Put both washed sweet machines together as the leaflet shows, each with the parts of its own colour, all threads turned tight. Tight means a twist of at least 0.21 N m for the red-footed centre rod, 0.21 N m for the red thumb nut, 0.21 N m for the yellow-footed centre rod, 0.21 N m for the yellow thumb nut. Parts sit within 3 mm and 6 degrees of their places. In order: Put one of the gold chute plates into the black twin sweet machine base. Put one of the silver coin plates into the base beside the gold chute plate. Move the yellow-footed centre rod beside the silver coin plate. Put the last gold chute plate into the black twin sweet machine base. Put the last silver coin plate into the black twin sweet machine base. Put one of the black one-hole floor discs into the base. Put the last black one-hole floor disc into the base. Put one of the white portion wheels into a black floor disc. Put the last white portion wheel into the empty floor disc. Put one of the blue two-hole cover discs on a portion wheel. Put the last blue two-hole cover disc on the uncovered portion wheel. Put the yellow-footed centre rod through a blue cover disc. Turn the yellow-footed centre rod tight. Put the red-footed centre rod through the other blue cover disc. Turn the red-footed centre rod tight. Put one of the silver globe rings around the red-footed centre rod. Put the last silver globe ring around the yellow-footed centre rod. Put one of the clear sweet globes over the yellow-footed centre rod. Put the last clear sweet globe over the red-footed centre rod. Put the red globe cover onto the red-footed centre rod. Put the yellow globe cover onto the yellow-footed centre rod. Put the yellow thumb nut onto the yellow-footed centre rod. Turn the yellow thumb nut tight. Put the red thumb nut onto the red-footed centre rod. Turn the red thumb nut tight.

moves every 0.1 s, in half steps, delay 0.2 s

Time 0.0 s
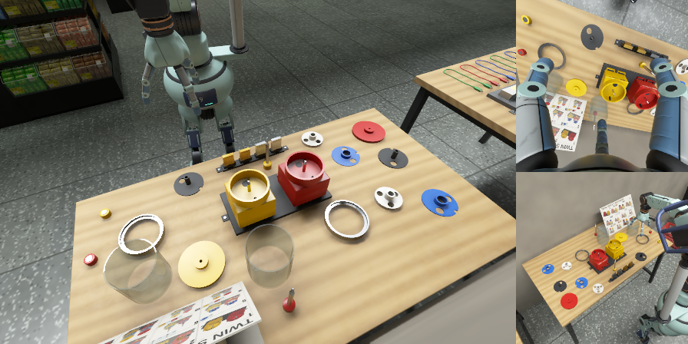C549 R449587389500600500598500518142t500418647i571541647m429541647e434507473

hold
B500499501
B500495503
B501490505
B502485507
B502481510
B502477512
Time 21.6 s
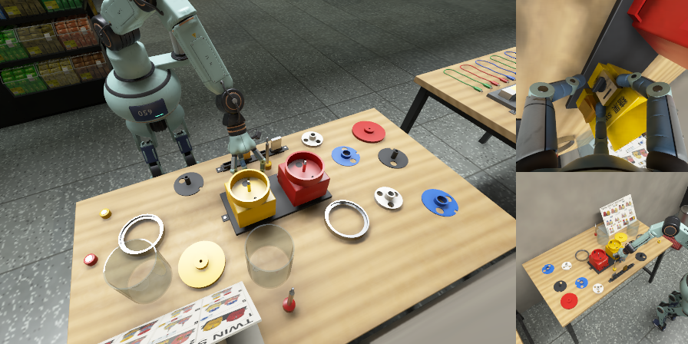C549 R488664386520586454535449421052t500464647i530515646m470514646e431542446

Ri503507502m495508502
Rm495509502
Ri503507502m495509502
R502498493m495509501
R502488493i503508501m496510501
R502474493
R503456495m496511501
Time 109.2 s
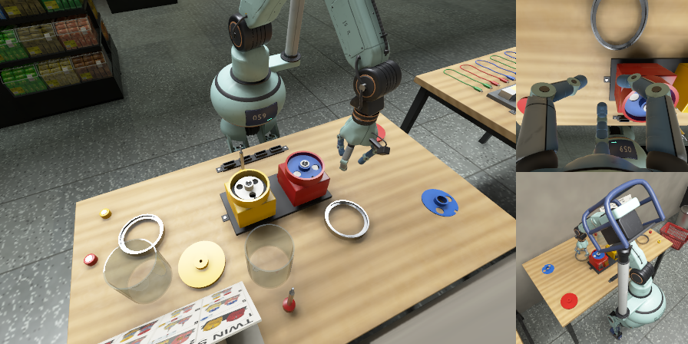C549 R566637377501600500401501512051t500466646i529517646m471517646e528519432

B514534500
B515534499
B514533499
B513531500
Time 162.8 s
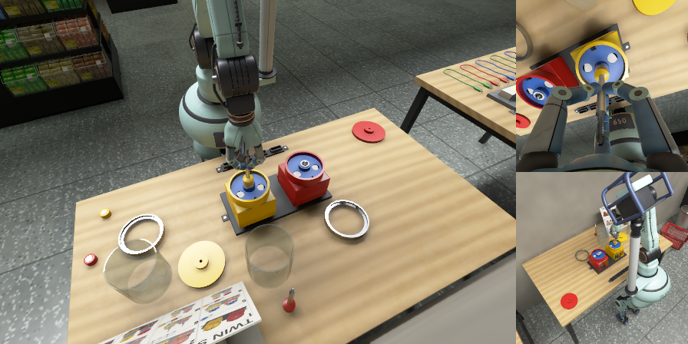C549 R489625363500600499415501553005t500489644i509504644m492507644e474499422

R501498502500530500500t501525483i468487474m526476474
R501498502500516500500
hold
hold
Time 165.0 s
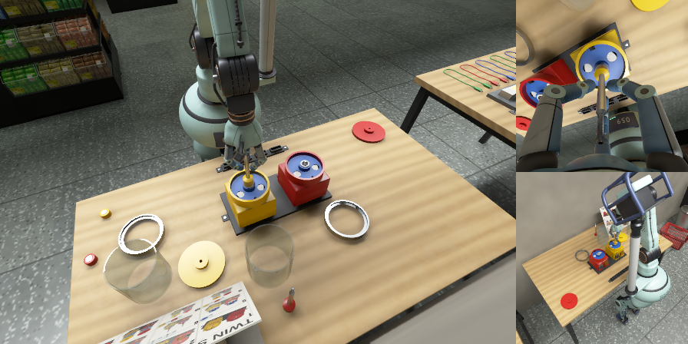C549 R489624364500600499410501545022t500480646i517509645m485510645e473498422

R500500500498382501500t500504500i497499500m503497500
R500500500501382502500t500504500i496498500
R500500500501388502500t500504500m504498500
R500500500500406500500t500504500i497498500m504498500
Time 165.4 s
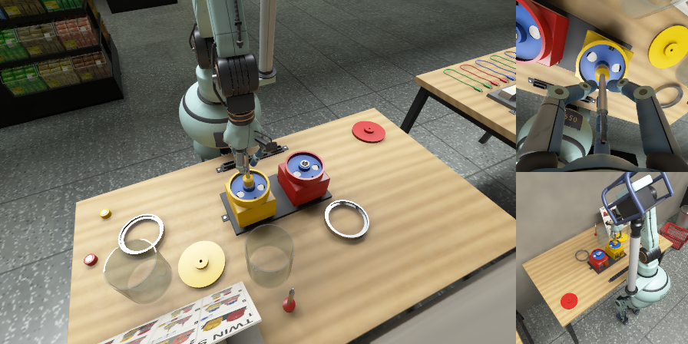C549 R489624364501600498408500460017t500484646i515509646m486508646e473498422

R500500500500434500500t500502499i497498498m503499498
R500500500500484500500t500510494i486491491m514492491
R502500499500532500500t500519488i475484481m525486481
R500500500500568500500t500523484i470482474m529484475
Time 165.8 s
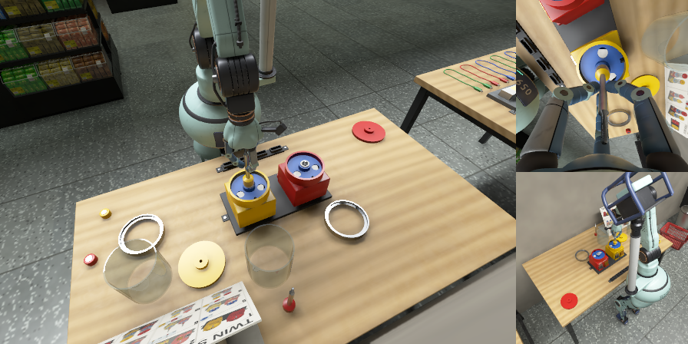C549 R489624364500600499455499411009t500488646i512508647m489506646e473499422

R500498500499586498500t500518489i475486481m523487482
R502498499499594498500t500517490i475488483m521488484
R502498499500596500500t500518489i473488481m521485483
R501498498502596499500t500520487i468489477m522482480
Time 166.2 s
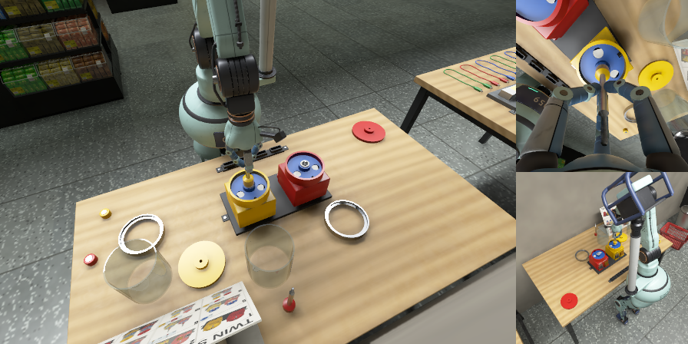C549 R489625364501600499423500437005t500490645i512504645m493506644e473499422

R501498498500592500500t500523484i464489472m523479476
R501498496500578500500t500524483i461491470m523477475
R498496494499562498500i460493470m520476476
R498496494500560500500t501523484i460494471m519474476
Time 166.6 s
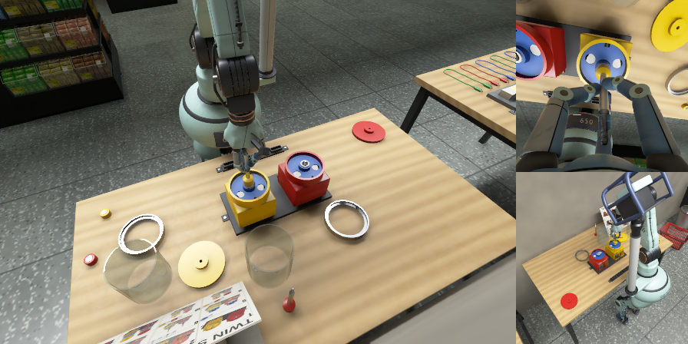C549 R489625365500600499400500503006t500491644i515499645m498509643e474499422

R496496495500562500500t501523484i459496471m518473476
R496496493500556500500t501522484i459498471m517472476
R494496493500550500500t502522485i458500472m515470477
R493496496500540500500t502522485i460502473m514468476
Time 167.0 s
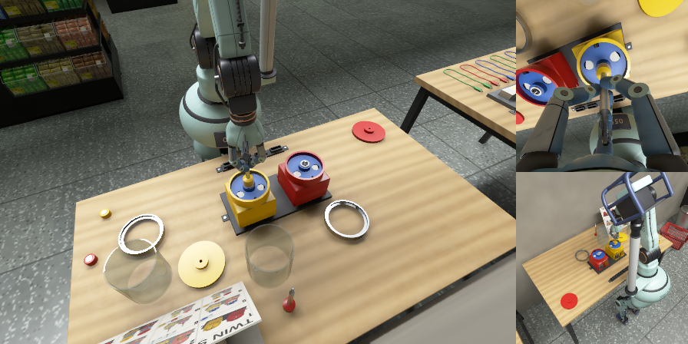C549 R490625365501600499412501548006t500492644i515496644m501510642e474499422

R493496498500530500500t502522485i460504473m513467476
R494496500498518501500t502522485i462506475m513466476
Rt502522485i462508476m511465476
Rt503521485i462509476m510463476
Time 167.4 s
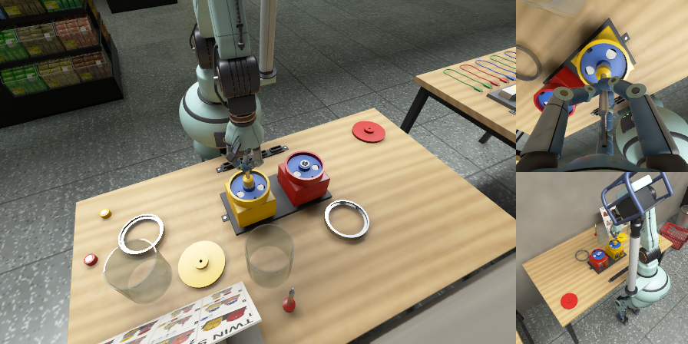C549 R490625364501600499431501572006t500491644i512495643m501511643e474499421

Rt503521486i462510477m510463477
R494496500501502502500t503521486
R494496500500518500500t503522486
R494496500500532500500t503522486
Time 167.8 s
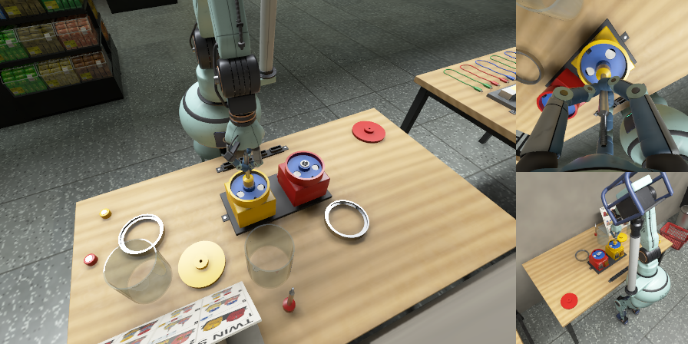C549 R490625364501600499433502574006t500491644i512495643m500511643e474499422

R494496502500534500500t504522485
R494496502500528500500t504522485i464510478m510464477
R494496502500516500500t504521486i465511479m509464478
Rt504521486i466511480
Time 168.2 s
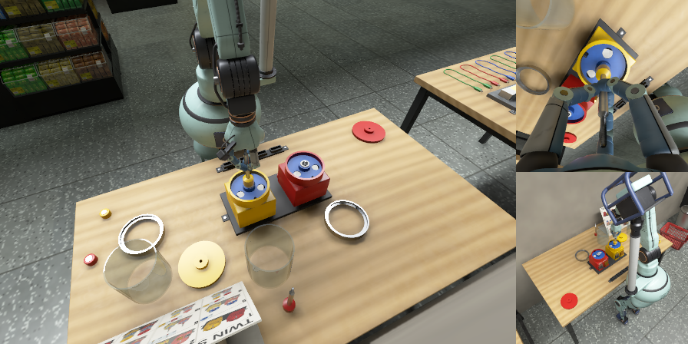C549 R490625363501600499448501585006t500491644i511494643m501511643e474499422

Rt504521486i467511481m509464479
Rt504520486
Rt502516490i473503484m512474483
Rt501506497i490503496m504493496
Rt500499500i501501500m499501500
Rt500497500i502502500m497501500
R497496503501500502500t500496500i503503500m495502500
R499498502t500492500i508509502m488503502
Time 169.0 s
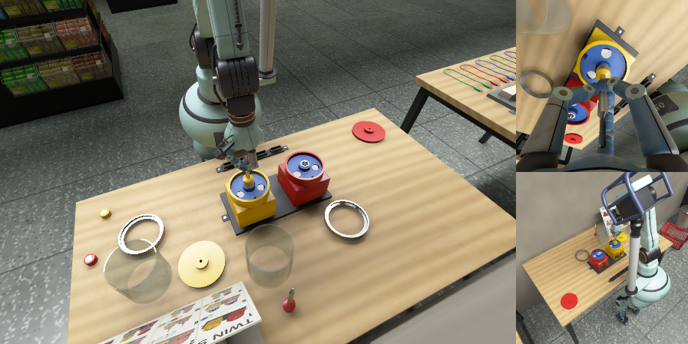C549 R490625363501600499454502589007t500490645i511494643m501512643e474499422

Rt500491501i510511503m486499503
Rt500494501i505512503m488497503
R500500500500498500500i501509502m492497502
R500500500501490498500
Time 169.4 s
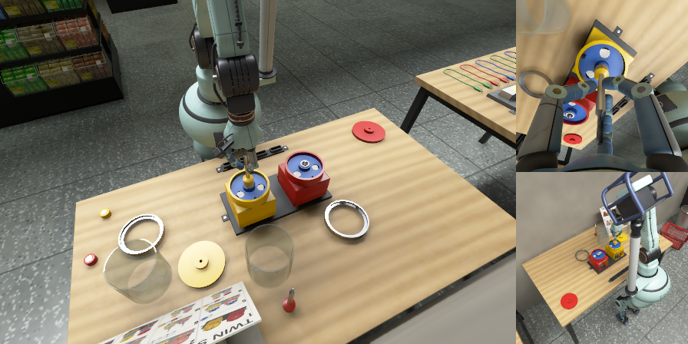C549 R489625364500600499454501589021t500481645i518502645m490514644e473499422

R500500500503480497500t500499501i501503501m496500501
R499502498507466494500i501502500
R497502497509456493500t500497500i503502500m496501500
R498502499508450491500
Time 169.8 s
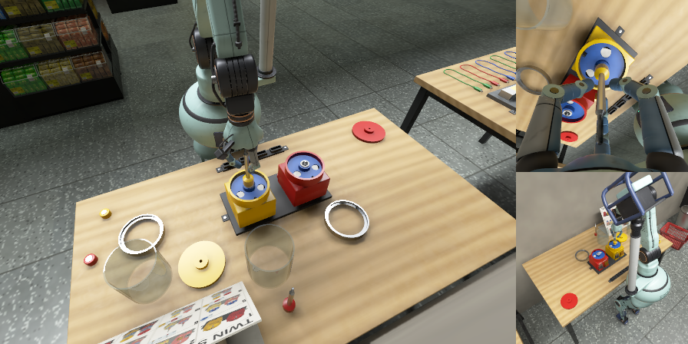C549 R489625364502600500447501585027t500478646i519510647m482511646e473499422

R499502498507450490500t500497500i503502500m497502500
R498502499507450488500t500498500
R498502499507448488500t500497500i503502500m497502500
R498500499506448486500
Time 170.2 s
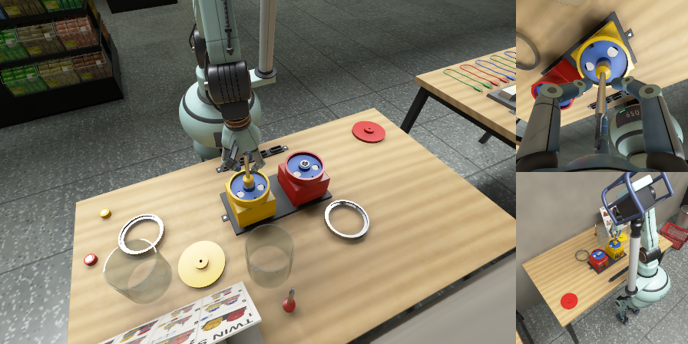C549 R489625364506600508421500561034t500475647i522512647m478512646e473500418

R498502499506452484500t500497500i502501500m497502500
R499510496512460478500m498501500
R496518495521470473500i501501500
R496528493526484474500
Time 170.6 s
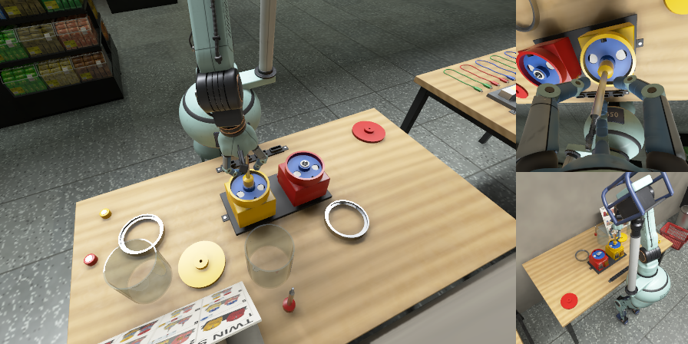C549 R489625364512598516404508527040t500472647i524514647m476514647e472502414

R496534495524494481500
R498536499516500489500
R500534500
R500528500
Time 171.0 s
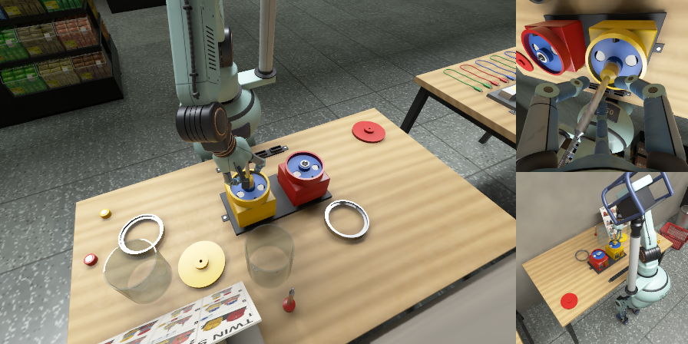C549 R488631363525590535404521515043t500470647i525515647m474515647e470510400

R500522500
R500512500
hold
hold
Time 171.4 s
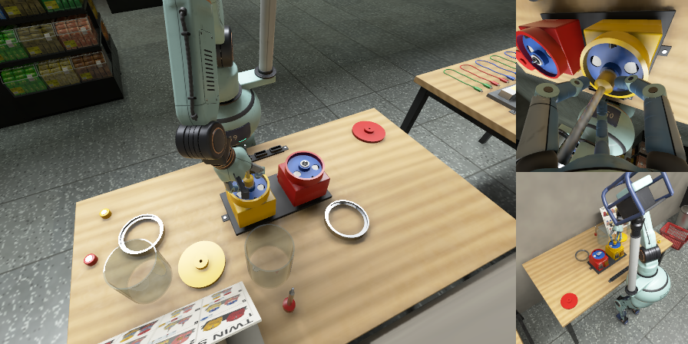C549 R488637363527589537404523517043t500470647i525515647m474515647e470514395

R500500500
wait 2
R500506500
R502510499499498498500
R501512498
R501512498
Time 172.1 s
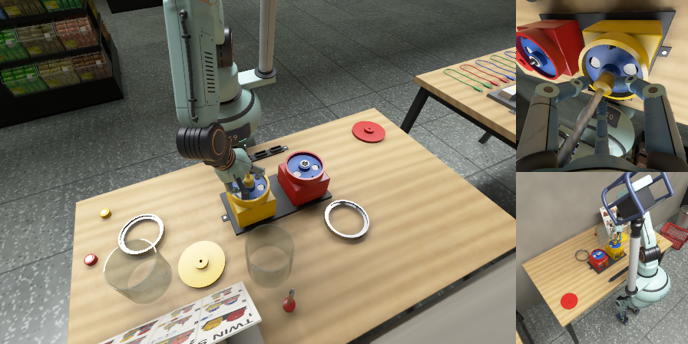C549 R488638363527589537404523517043t500470647i525515647m474515647e470515394

hold
hold
Rt500506500i495497500m505497500
Rt500512500i490494500m510494500
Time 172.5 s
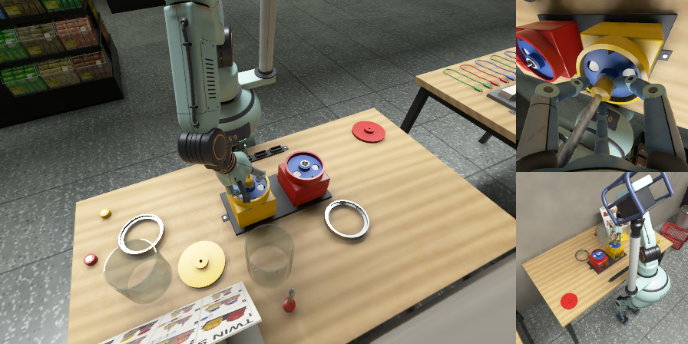C549 R489640363528589537404523516043t500470647i525515647m474515647e470516393

Rt500512500i490494500m510494500
Rt500502499i496498498m504498498
Rt500512493i483490490m516491490
Rt500523486i471483479m528484480
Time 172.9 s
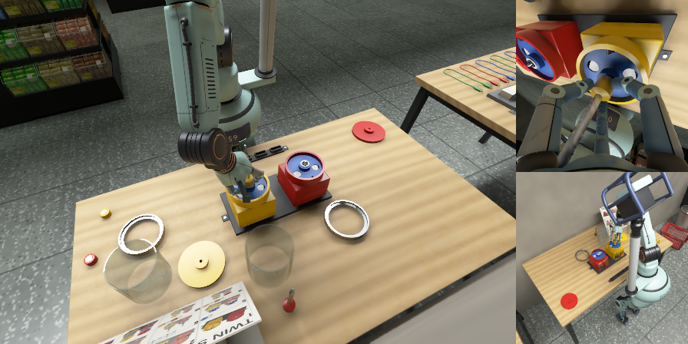C549 R489640363528589537404523516030t500478648i521512648m480512648e470516393

Rt500520489i474485483m524486484
Ri476486485
R500498500500502500500t500520489i474486484m525485484
R500498500499506498500t500523488i471484481m528483481
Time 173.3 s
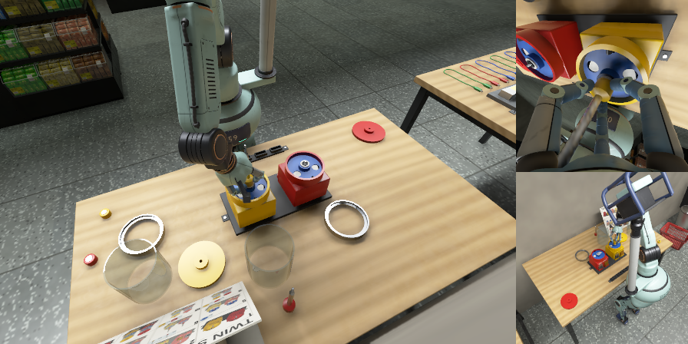C549 R489640363528589537404523516027t500479646i519511645m481511646e470516393

R498500501501508498500t500520489i474486484m525485484
R498500501502510499500t500523488i471484481m528483481
R498500501500512500500t500526485i468483477m530481477
R498500501500514500500t500527484i467482476m532480476
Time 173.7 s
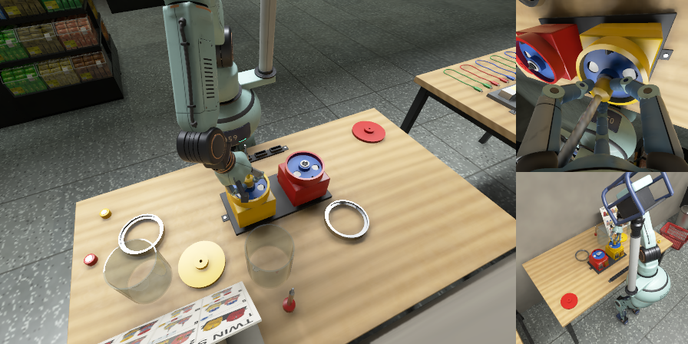C549 R489641363530589536405524520027t500479646i519510645m482511646e470516393

R498500501502516499500m531480476
R498500501502518499500i466484477
R498500501500518500500m529478477
R498500501499518498500
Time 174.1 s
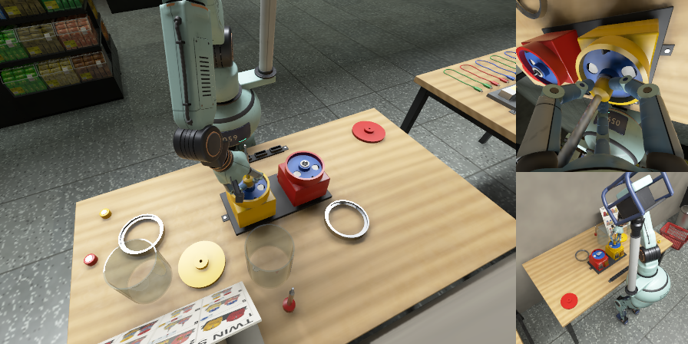C549 R489641363532589533407523528026t500479646i520508645m483512645e469515394

R498500501501518498500
R498500501502520499500i465486477
R498500501500520500500
R498500501500518500500
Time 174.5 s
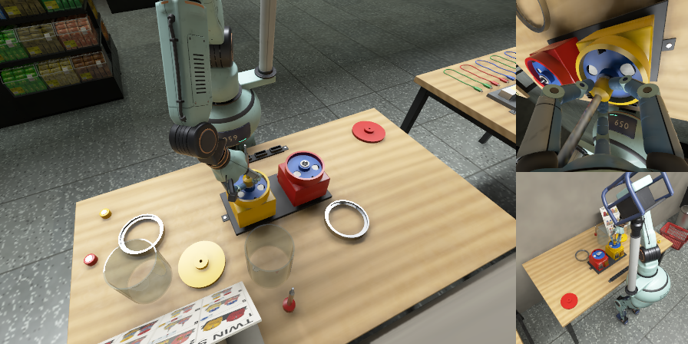C549 R489641363537589528412524542026t500479646i520508645m483512645e467514395

R498500501502518499500i465487477m528477477
R498500501501518498500
R498500501499520498500
R498500501500520500500
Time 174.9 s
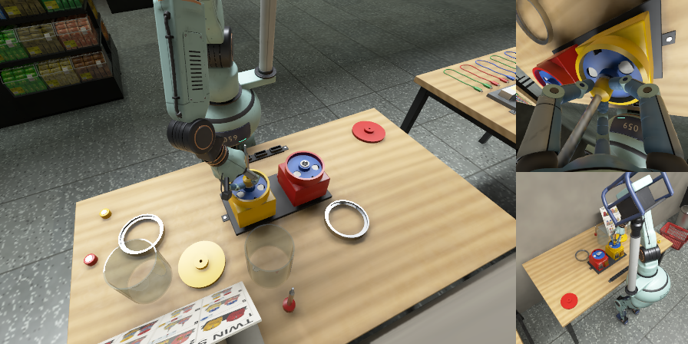C549 R489641363540589523418523553026t500479646i520508645m483512645e467513396

R498500501502518499500t500528483i464488477m528476477
R498500501502518499500
R498500501502520499500i464489477m527475477
R498500501499518498500
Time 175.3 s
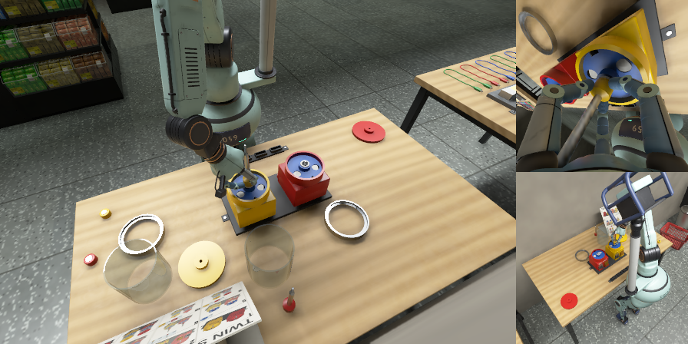C549 R489641363543589518425524562026t500479646i520508645m483512645e466511398

R498500501499516498500
R498500501502514499500
R498500501502512499500i463491477m527474477
hold
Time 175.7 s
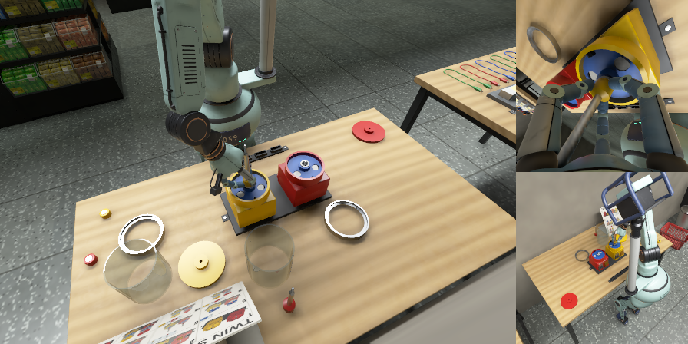C549 R489641363545589512433524570026t500479646i520508645m483512645e465510399

hold
Rt500522488i471490483m524481483
Rt500508497i489497496m508492496
Rt500499500i501501500m499500500
R499500498t500497500i502502500m497501500
Rt500496499i503503500m496502500
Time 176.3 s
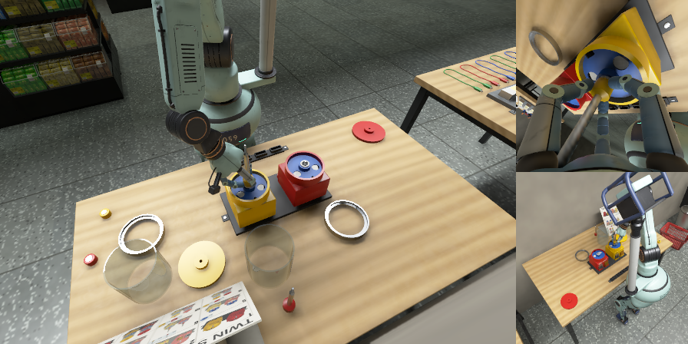C549 R488641363545589511436524573027t500478646i521507645m483512645e465510400

Rt500493500i505506501m493502501
Ri504506501m492502501
Rm495501501
Ri501503501
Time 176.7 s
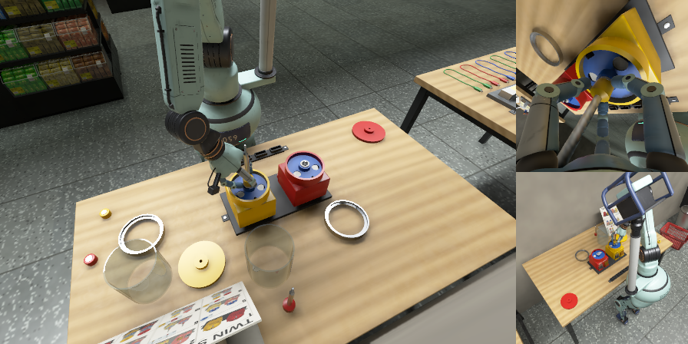C549 R488641363545588511437524573040t500471646i525511646m477515646e465510400

hold
hold
R500488500
R500476500
R501460502
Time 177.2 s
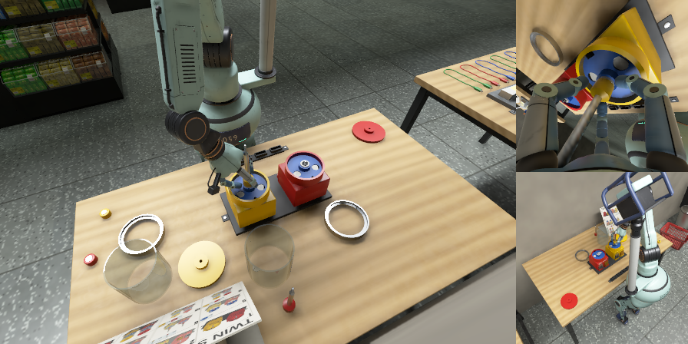C549 R488640363545588511437524574046t500469646i527515647m473516646e465510400

R501446502
R500426500
R500406500
R500390500
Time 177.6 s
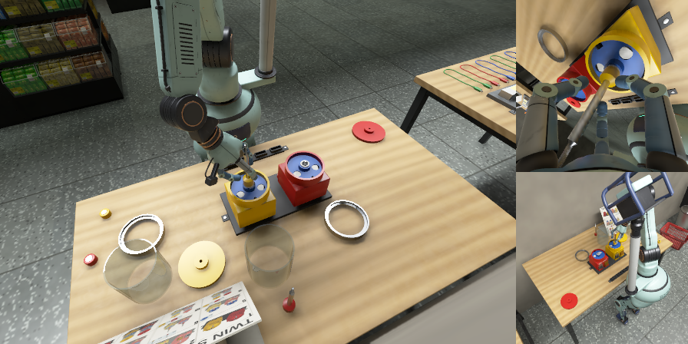C549 R488630363545589510437524574046t500469646i527515647m473516646e465505406

R501386498498496499500
R507404481487476499500
R514426463477452500500
R519462449469434501500
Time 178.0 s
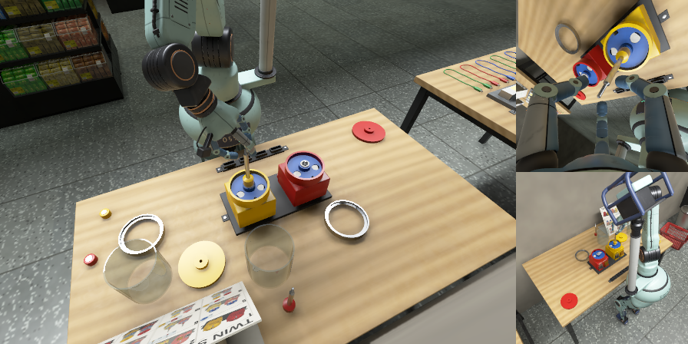C549 R488607363545589509434526571046t500469646i527515647m473516646e466498423

R521492442465424502500t500504500i495497500m504498500
R522508440463420502500
R523514441463422502500t500504500i495497500m504498500
R521518444465420502500t500504500i495497500m504498500
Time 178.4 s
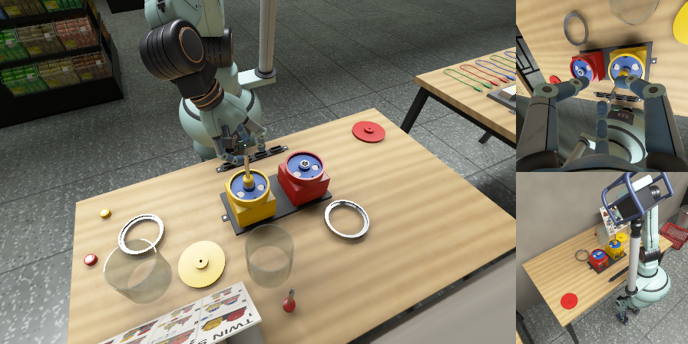C549 R492600353540591510411535530044t500470646i526515647m474515646e467498422

R521520444468418503500t500504500m504498500
R521524442470420504500t500504500m503498500
R523526441470420504500t500506498i491495496m508495497
R523526441472418504500t500501500i499500500m501499500
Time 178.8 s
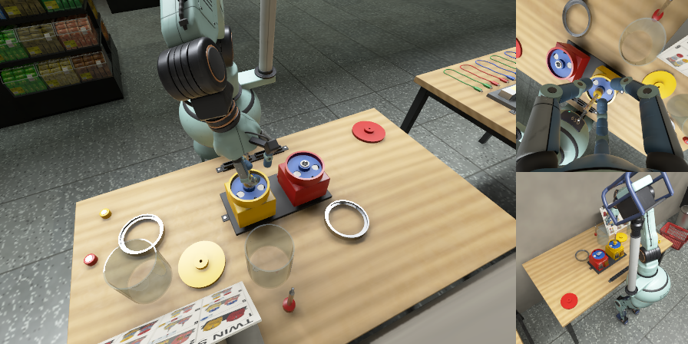C549 R497604339531595508416531456031t500476646i520511647m480512646e470503412

R521528442474416503500t500505498i493496497m507496497
R521530442476416505500t500499502i504502502m497501502
R523530441477416507500t500499501
R523532443479416506500m496502502
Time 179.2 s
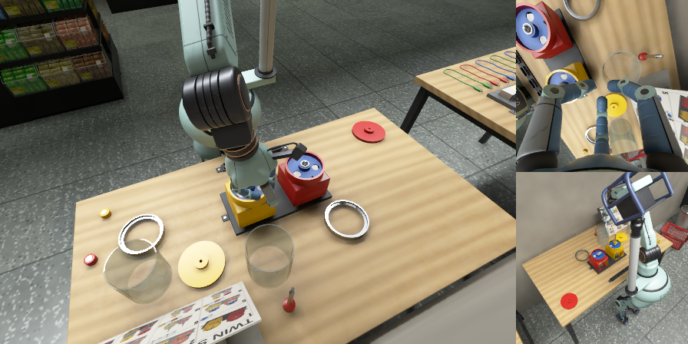C549 R502610326523597506459515410020t500480645i514508645m485509645e474510401

R523532441479414506500t500499500
R523534441481414506500i501501500
R521534444483414507500
R521536442486414508500
